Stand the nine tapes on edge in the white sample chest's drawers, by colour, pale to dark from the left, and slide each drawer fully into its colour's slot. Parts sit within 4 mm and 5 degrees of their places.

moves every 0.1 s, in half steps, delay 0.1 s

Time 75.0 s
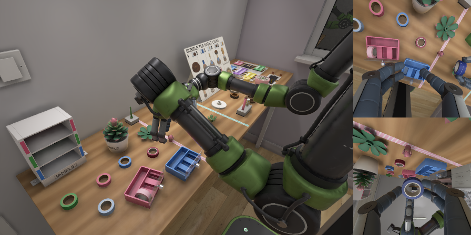C535 R509609404467548418594522475038t500472645i512527646m488527646e615578397 L499597374498599511532490594031t500524646i512477646m488477646e557581305

R474490441462490523500 L537466585512500500500
R482494459467492520500 L531476570512498500500
R491496477476494515500 L524488551512498500500
R497498488483496510500 L516498530510500501500
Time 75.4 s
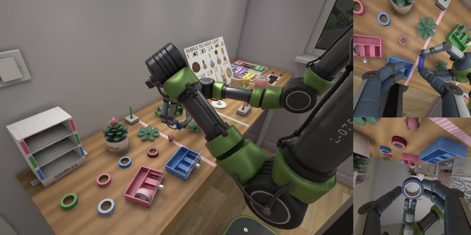C535 R505608396467527409593527475038t500472645i512527646m488527646e611576398 L504593387497598517531484594031t500524646i512477646m488477646e555581308

L508500514
hold
hold
hold
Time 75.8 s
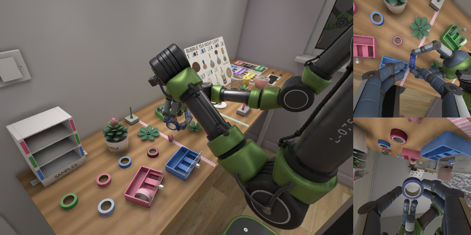C535 R505608395468522408592529475038t500472645i512527646m488527646e610576399 L505593389497598520532482593031t500524646i512477646m488477646e556581307

L499512503
L499524505498500501500
L500536507
L499542510497500502500t500496500i500503500m500504500
L500540507t500489500i500511500m500511500
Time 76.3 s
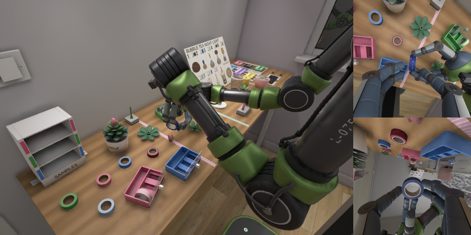C535 R505608395468522408592529475038t500472645i512527646m488527646e610576399 L505596390497598519532483593031t500524646i512477646m488477646e556581307

L500532507t500498499i500501500m500501500
L501520502t500494498i500504499m500504499
L501508502t500496500i500505500m500505500
Lt500497500i500504500m500505500
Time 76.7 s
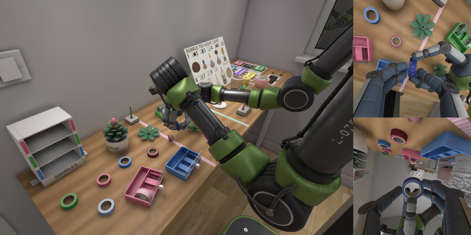C535 R505608395468522408592529475038t500472645i512527646m488527646e610576399 L504602391496598518532484593019t500518645i512482646m488482646e557581306

Lt500497501i500503501
Lt500499500i500500499m500501500
Rt500508498i500493498m500494499 Lt500495498i500503499m500504498
Rt500503500i500498500m500498500 Lt500491496i500507497m500508497
Rt500499500i500501500m500501500 Lt500489495i500508497m500509496
Rt500498500i500502500m500502500 Li500508497m500509497
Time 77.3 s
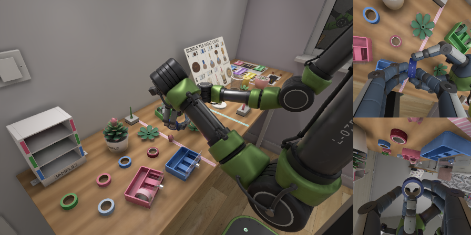C535 R505608395468522408592529475039t500471645i512527646m488528646e610576399 L504603391496598518532484593011t500514645i512485646m488485646e557581306

R501498502t500497500i500503500m500503500 L502496499
R505496511t500496500i500504500m500504500 L502486496
R509492523t500494500i500506500m500506500 L503478493498502501500
R514490531502502503500 L506476491493504500500
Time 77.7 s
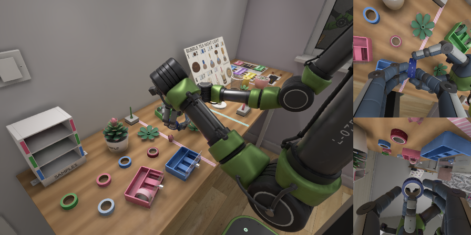C535 R505607396468522408592529475044t500469645i512530646m488530646e610576399 L504602391496598518532484593011t500513644i512486646m488486646e557581306

R515486536506504506500t500504500i500496500m500496500 L514484489484508500500
R518476545509508511500t500510500i500493500m500491500 L534500482474514499500
R518460557514510515500t500501500i500499500m500499500 L553518472467518499500
R523442573515512517500t500505499i500496499m500496499 L573536463462520499500
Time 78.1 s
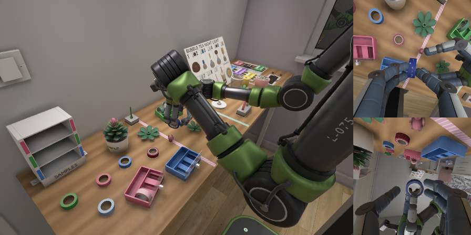C535 R507605403464524410590533473041t500471645i512529646m488528646e612576400 L507600389497600509537493593011t500513644i512486646m488486646e555581309

R524430582515512517500t500504500i500495500m500496500 L582550457460520499500
R524428582511512514500t500504500i500496500m500496500 L577558461461520501500
R521432574510510513500t500503501i500496501m500496501 L563558469464518498500
R515446559t500502500i500498500m500498500 L540546481471514499500
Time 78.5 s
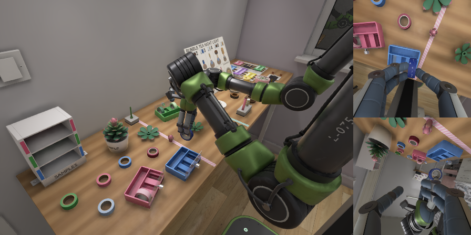C535 R510594416456528415585544470034t500474645i512525646m488525646e615577402 L520608382497599486548514587011t500513644i512486646m488486646e559581307

R511460542506504506500t500507499i500495499m500495499 L522532489478510499500
R506476522t500502500i500498500m500498500 L509516495488506500500
Rt500499500i500500501m500500501
Rt500497501i500501501m500501501
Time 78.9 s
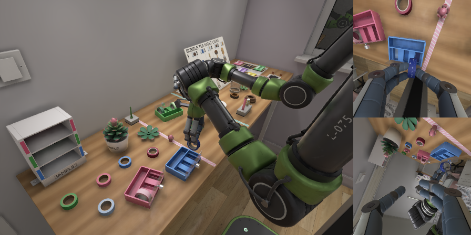C535 R512588423453529417583547469027t500478645i512522646m488522646e615576404 L524614380496597475552524582011t500513644i512486646m488486646e558581308

Ri500501500m500501500
hold
hold
R500498500
hold
